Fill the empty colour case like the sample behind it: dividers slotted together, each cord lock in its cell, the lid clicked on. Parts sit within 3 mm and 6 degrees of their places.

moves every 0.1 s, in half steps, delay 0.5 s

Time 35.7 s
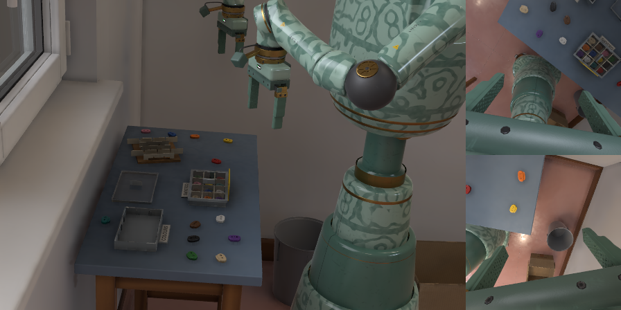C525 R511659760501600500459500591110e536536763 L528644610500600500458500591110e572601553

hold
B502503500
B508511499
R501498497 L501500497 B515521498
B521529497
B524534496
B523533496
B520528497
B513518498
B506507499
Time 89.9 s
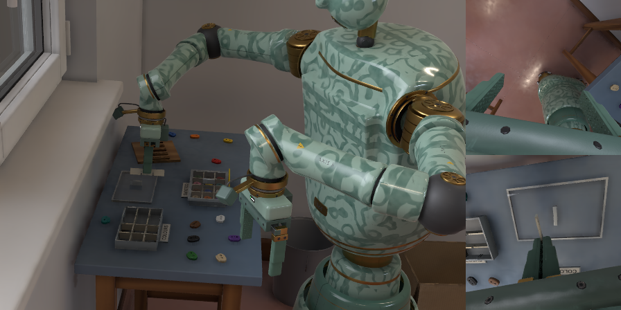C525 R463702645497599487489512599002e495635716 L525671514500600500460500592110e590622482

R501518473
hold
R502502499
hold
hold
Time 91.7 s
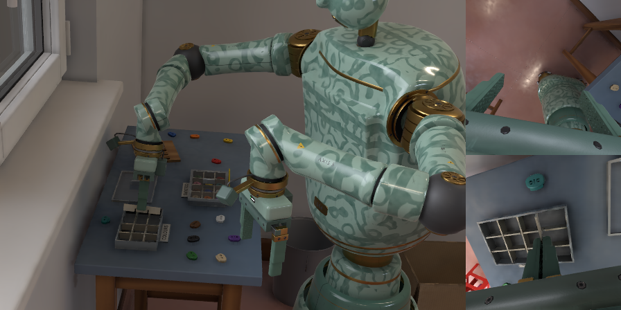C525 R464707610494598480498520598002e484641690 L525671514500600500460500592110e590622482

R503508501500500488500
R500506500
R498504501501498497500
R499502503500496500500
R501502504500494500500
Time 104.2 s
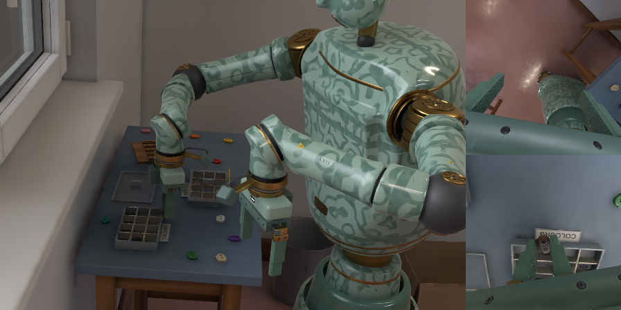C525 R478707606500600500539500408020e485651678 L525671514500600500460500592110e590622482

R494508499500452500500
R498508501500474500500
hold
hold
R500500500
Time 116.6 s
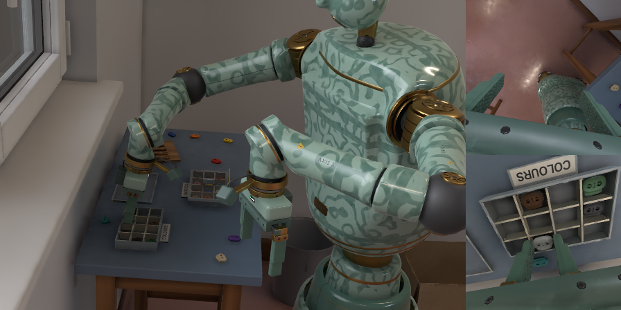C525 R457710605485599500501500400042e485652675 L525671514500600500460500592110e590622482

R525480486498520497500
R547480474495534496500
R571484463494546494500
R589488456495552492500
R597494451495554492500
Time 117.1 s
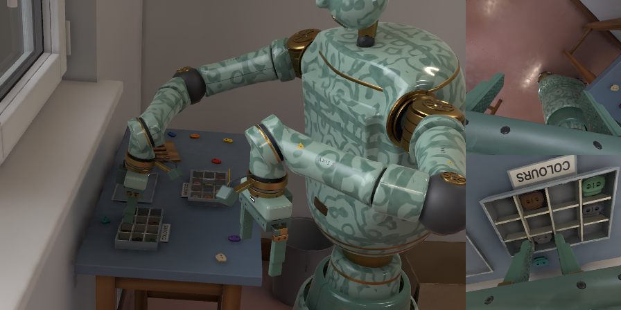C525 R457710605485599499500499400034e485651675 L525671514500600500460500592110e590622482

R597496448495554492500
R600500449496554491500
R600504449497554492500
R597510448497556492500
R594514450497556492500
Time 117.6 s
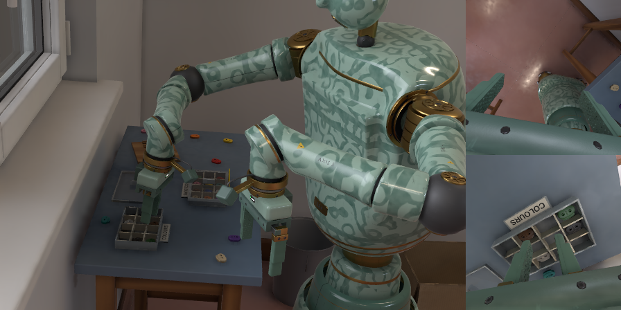C525 R472705597489599499467496406034e483649670 L525671514500600500460500592110e590622482

R577516461497548492500
R558520472498540494500
R532522484499526496500
R513522494499514498500
R503512501499506498500
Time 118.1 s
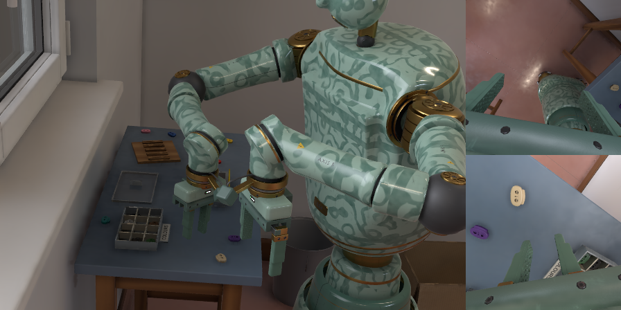C525 R498706583496600500425497434034e485647654 L525671514500600500460500592110e590622482

hold
hold
hold
R502506499500502500500
R501512497
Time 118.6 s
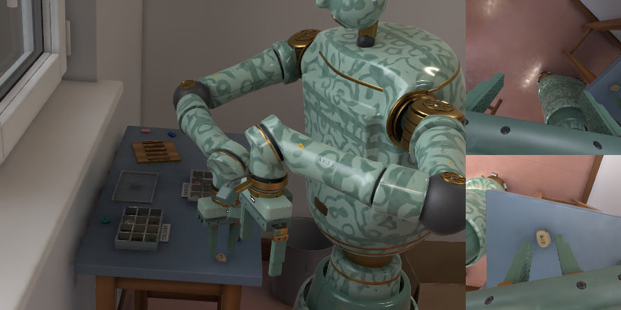C525 R511712577500600500408500460034e488650645 L525671514500600500460500592110e590622482

R502514499500502500500
R500512500
hold
R501502502498500501466
hold
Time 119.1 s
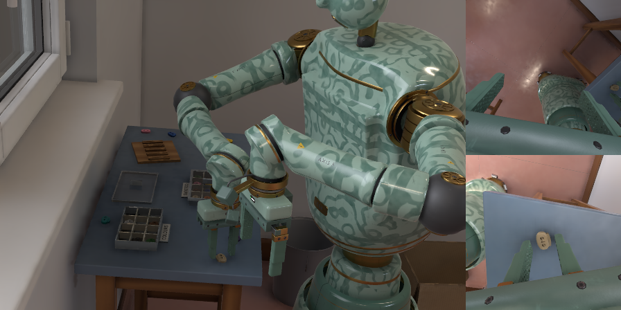C525 R511713577500600500408500462034e488651645 L525671514500600500460500592110e590622482

hold
hold
R500496500
R500488500
R498478504500502500500
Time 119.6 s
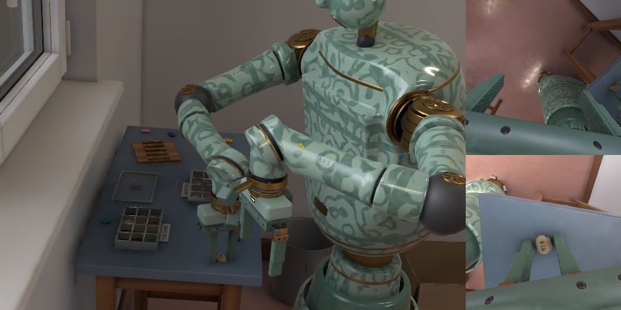C525 R512715576500600500407500462020e489652645 L525671514500600500460500592110e590622482

R482468519500508500500
R462462537502514499500
R440466558502518499500e475478564
R424474574500520500500
R416484584500520500500
R413490586500522500500
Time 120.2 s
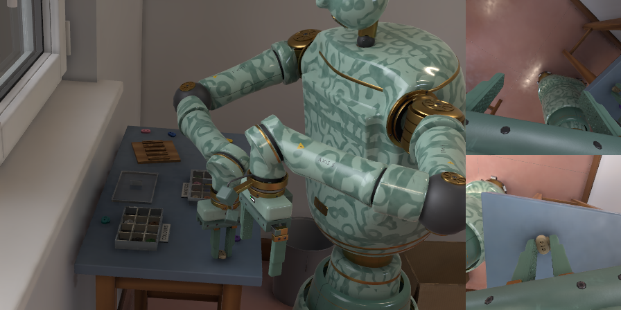C525 R511712577500600499407500464020e488651646 L525671514500600500460500592110e590622482

R414496585503522501500
R417502581503520501500
R428510569501518502500
R445514555500516500500
R467518534500512500500
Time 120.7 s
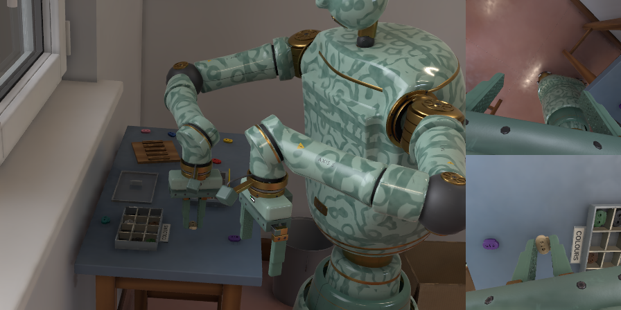C525 R492705595500600499402500480020e482645664 L525671514500600500460500592110e590622482

R485518514501508502500
R496512505
hold
hold
R500498500
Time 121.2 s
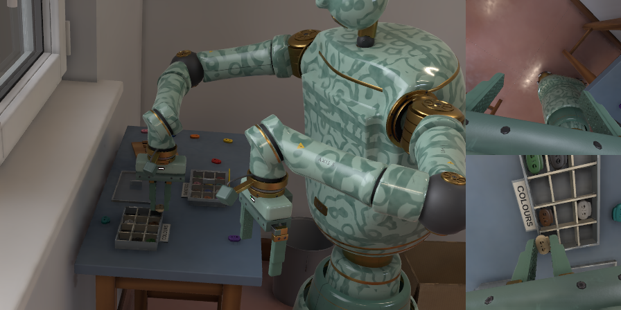C525 R473708614501600500400501498020e483644685 L525671514500600500460500592110e590622482

hold
R499500498498500501500
hold
R502500499
R502498499500500500514
hold
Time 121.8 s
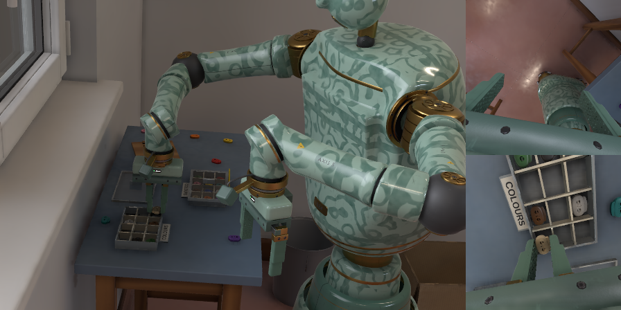C525 R472710614500600501400500500020e483645685 L525671514500600500460500592110e590622482

hold
R501500502
hold
hold
hold
hold
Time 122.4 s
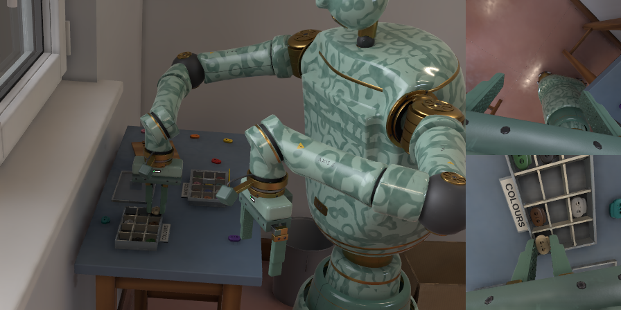C525 R472710614499600500400499500020e484645685 L525671514500600500460500592110e590622482

R500496500500500500508
R504488499
R514478496497500499500
R541476485494498499500
R572480474493496500500
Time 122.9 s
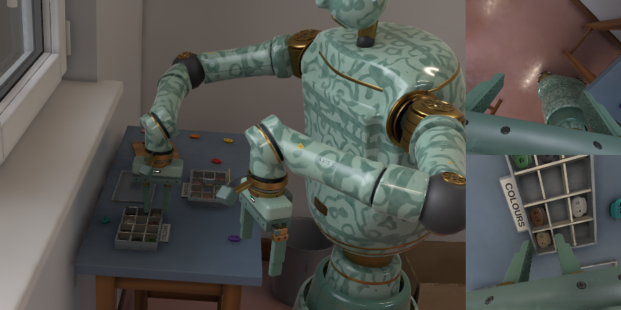C525 R472710614499600500400499500034e484645685 L525671514500600500460500592110e590622482

R601488465490496499500
R618494458490496499500
R627502457490496499500e501524458
R625508457490496499500e503532450
R609518462491496497500
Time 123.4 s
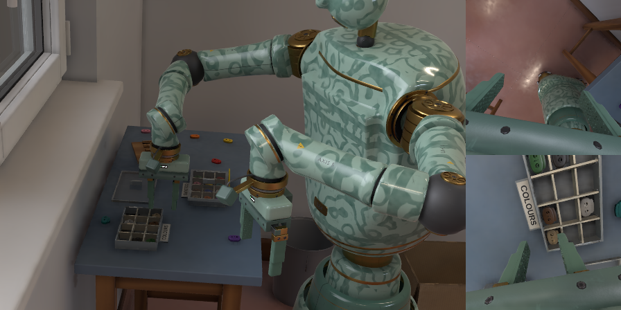C525 R478706612500600497400500499042e483643685 L525671514500600500460500592110e590622482

R584526471492498498500
R553528482494498499500
R524524494
R506514498
hold
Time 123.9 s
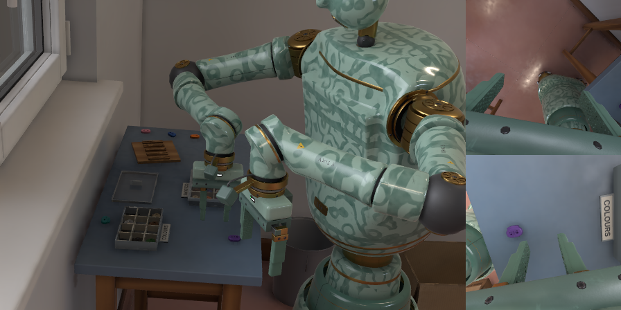C525 R509706601500599488400499496042e483648677 L525671514500600500460500592110e590622482

R501500502
R501500502
hold
R500506500497500499500
R502514499
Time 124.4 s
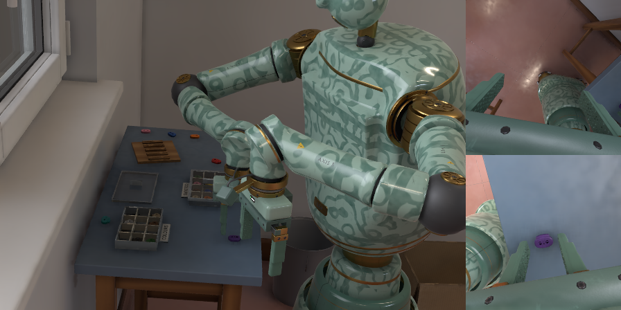C525 R519712597501599485400500495042e485654670 L525671514500600500460500592110e590622482

R502514499
R500512500
hold
R500502500500502500460
R500500500500502500460
R501500502500500500470
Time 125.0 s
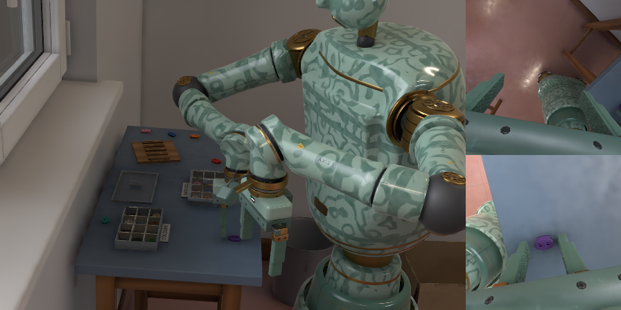C525 R519714597501599484400500495042e486656671 L525671514500600500460500592110e590622482

hold
R500498500
R500488500500504500500
R496476501500510500500
R476468506503526501500
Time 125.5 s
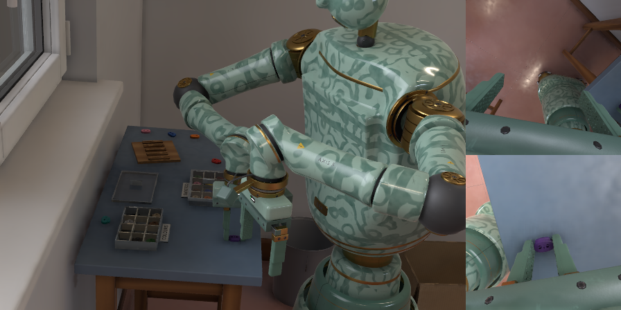C525 R519715597501599484400500495028e487657671 L525671514500600500460500592110e590622482

R451466516506546498500
R422470523505562497500
R403474528503572498500
R393482530504574499500
R390488529503572501500
R388492530501574502500
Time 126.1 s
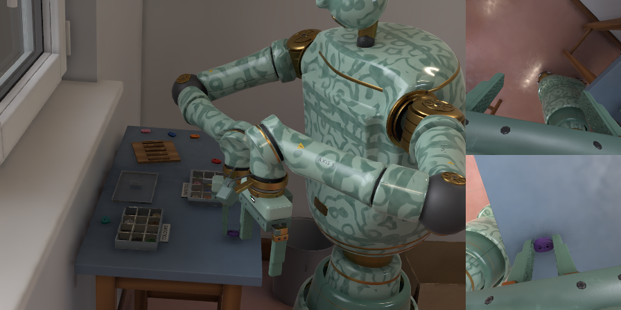C525 R516711598499599485400500505028e485653672 L525671514500600500460500592110e590622482

R389496532501574502500
R391500531501572504500
R394504529499572506500
R411510525497566507500
R431514519497558507500
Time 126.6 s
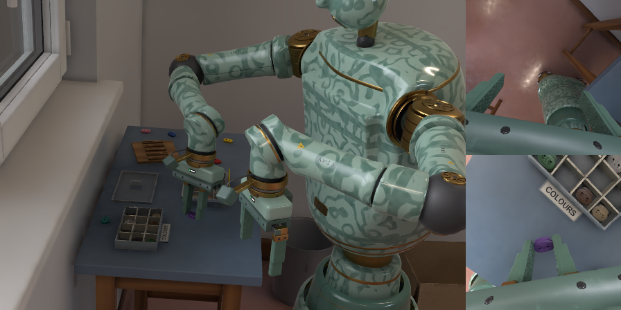C525 R491705605494599491423501564028e483644681 L525671514500600500460500592110e590622482

R460516512499540506500
R484516505499522503500
R498510501
R500504500
hold
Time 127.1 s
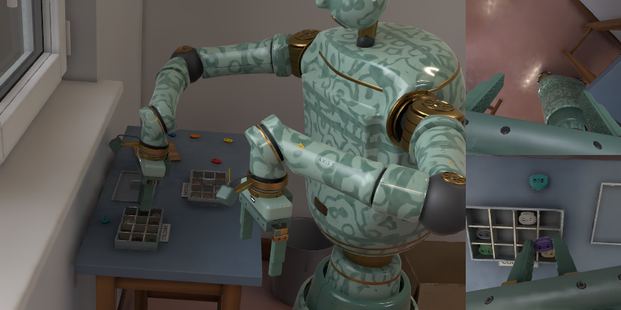C525 R462706612487599498480500598028e482641684 L525671514500600500460500592110e590622482

hold
hold
hold
R502498499
hold
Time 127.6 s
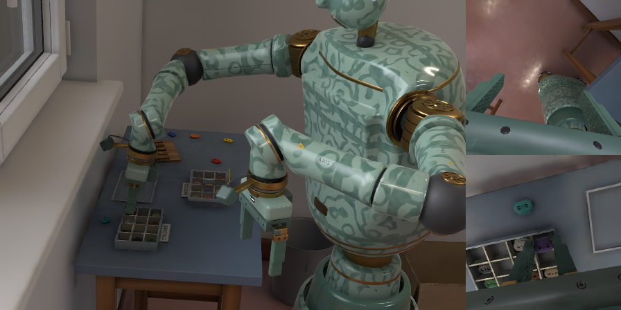C525 R457709614485599500500500600028e483642683 L525671514500600500460500592110e590622482

R502498499
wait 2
R499500503
R498502504499500503500
hold
R501500502500500500515
R501498502500500500500
R500498500
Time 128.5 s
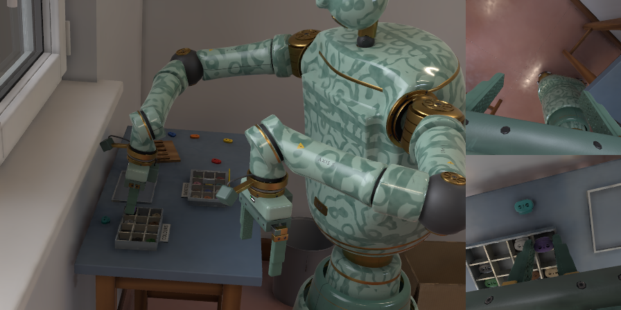C525 R457709614485599500500500600028e483642683 L525671514500600500460500592110e590622482

hold
hold
R504490502500498500500
R507482510500492500500
R519480533502484499500
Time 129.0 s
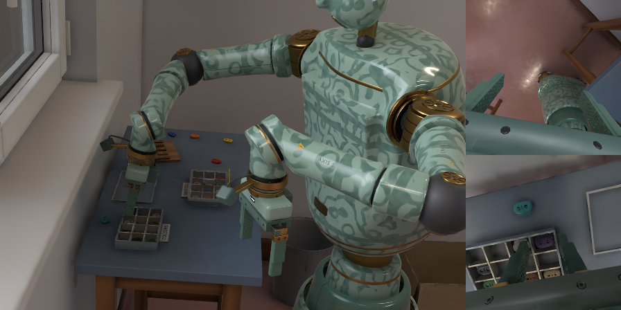C525 R457710614484599500500500600043e483642684 L525671514500600500460500592110e590622482

R536482558502476499500
R550486584501470497500
R560490599501468497500
R563494607501466497500
R567496609502466499500
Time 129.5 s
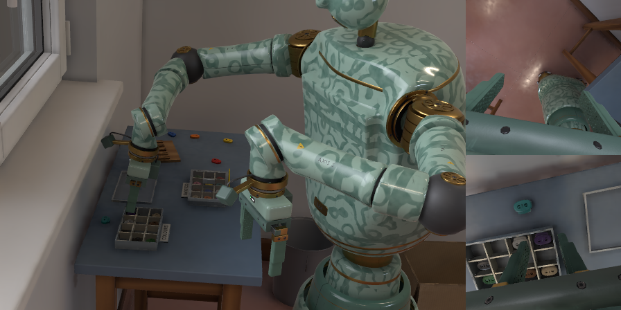C525 R457707616484599499496500600043e483641685 L525671514500600500460500592110e590622482

R568500611502466499500
R567500609501468497500
R566502612501468497500
R566504612502468499500
R567506609502466499500
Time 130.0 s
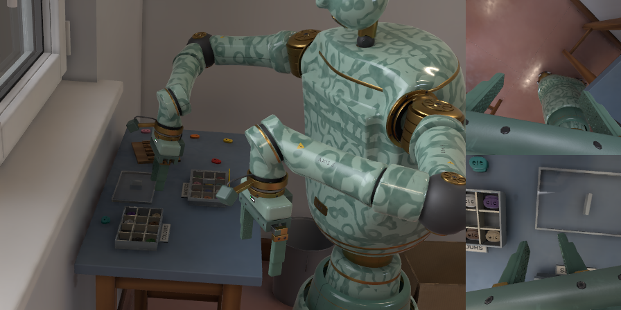C525 R472704640486599495467500595043e491638710 L525671514500600501460499592110e590622482

R566506608502466499500
R564508609500466500500
R562512603500468500500e616440527
R553516587501468502500e593454513
R541520569501472502500e567466507
